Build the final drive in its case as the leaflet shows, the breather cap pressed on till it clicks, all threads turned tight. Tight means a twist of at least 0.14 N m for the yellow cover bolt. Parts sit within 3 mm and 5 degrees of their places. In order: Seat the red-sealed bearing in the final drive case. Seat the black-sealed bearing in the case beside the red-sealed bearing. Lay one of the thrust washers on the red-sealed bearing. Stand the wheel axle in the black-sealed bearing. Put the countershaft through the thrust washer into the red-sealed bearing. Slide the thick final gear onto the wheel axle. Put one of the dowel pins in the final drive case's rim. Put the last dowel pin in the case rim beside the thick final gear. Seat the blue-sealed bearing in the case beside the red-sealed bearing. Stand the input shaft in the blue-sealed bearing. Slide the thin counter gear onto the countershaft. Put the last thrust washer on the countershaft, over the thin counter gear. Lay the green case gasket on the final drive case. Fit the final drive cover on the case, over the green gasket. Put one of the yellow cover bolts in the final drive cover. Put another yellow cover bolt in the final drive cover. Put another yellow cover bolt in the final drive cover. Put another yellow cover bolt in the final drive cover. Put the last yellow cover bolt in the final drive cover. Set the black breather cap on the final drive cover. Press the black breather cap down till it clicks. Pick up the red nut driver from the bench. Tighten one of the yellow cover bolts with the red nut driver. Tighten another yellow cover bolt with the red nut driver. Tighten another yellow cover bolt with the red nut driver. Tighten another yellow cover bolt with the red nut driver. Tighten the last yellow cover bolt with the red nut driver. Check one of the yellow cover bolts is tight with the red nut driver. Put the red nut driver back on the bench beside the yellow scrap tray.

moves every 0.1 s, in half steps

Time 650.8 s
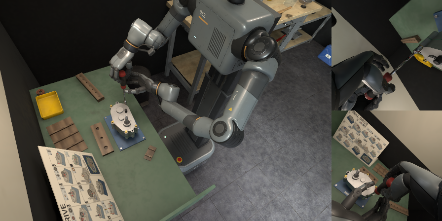C555 R470670406500600500420500440019t517529623i525565624m506564624r486543556e512672492 L473685407404500473527485405051t516488623i527420624m506419624r484419621e568645329

R502498500502518500500t506533486i498481494m500481492
Rt505531488i499482495m500482493
R500500500500504500500t506534486i498481494m500480492
Rt506535485m500480491
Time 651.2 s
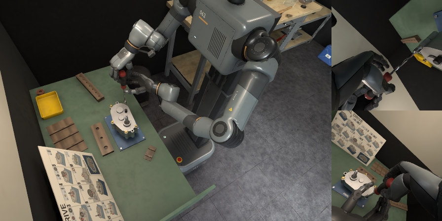C555 R470670406500600500416500446021t517528623i525565625m506564625r486543556e512672491 L473685407404500472527486405051t516488623i527420624m506419624r484419621e568645329

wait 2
R500500500t506535486i499482494m500481492
Rt503519495i499491497m500490496
Rt500501500i500499500m500499500
Rt500499500i500501500m500501500
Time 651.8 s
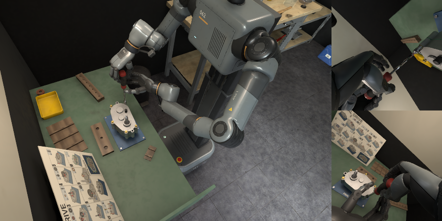C555 R470670406500600500416500446024t516525624i525566625m506565626r486543556e512672490 L473685407404500473527486405051t516488623i527420624m506419624r484419621e568645329

Ri500502500m500502500
Rt500500499i500502500m500502500
Rt500499500i500503500m500502500
Rt500495500i501506500m500507499r500499504
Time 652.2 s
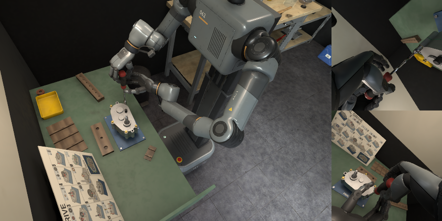C555 R470670406500600500416500446028t516524624i525569625m506568626r486543556e512672490 L473685407404500473527486405051t516488623i527420624m506419624r484419621e568645329

Rm500506499r500499505
Rt500498500i500502500m500503499r500499505
Rr500499505
Rr500499505
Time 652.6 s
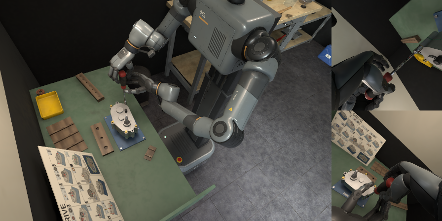C555 R470670406500600500416500446035t516521624i526572625m506573625r487541563e512672490 L473685407404500473527486405051t516488623i527420624m506419624r484419621e568645329

Rr500499504
Rr500499503
hold
hold
R500504500500476500500
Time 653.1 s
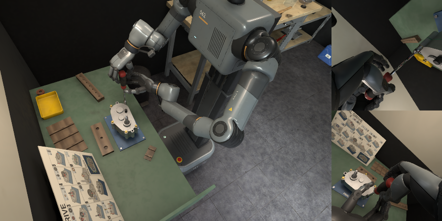C555 R470670406500600500416500446035t516521624i526572625m506572625r487540567e512672490 L473685407404500473527486405051t516488623i527420624m506419624r484419621e568645329

R502508502500448500500
R502506504500420500500
R500502504500400500500e473478538
R498500504500390500500
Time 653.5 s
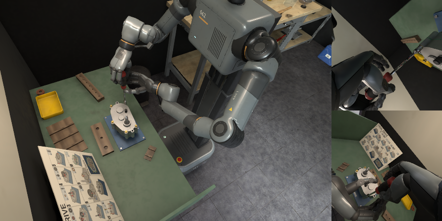C555 R471671406500600501458501409035t516521624i526572625m506572625r487540567e508669499 L473685407404500473527485405051t516488623i527420624m506419624r484419621e568645329

R498498502500388500500e449466508
R498498500498386498500
R498498500498386498500e436462471
R498498500500386498500e427452462
